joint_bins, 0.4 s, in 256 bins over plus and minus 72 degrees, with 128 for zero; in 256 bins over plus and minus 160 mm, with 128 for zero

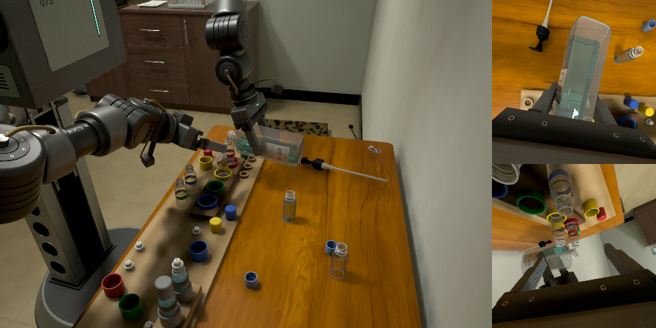R joints 71 37 -98 127 -21 -32 82, 446 -7 141, 33 75 -57, -91 41 0, 110. L joints 103 4 -125 97 -54 -11 -4, 577 61 112, 35 -3 -94, -10 -99 0, 59. Torso joints 705. Base. Camera 794 -728 590, -26 79 -55, 95 31 -2

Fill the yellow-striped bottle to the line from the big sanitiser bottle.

128 128 128 128 128 128 128 255 128 129 128 129 129 127 128 123 128 128 128 128
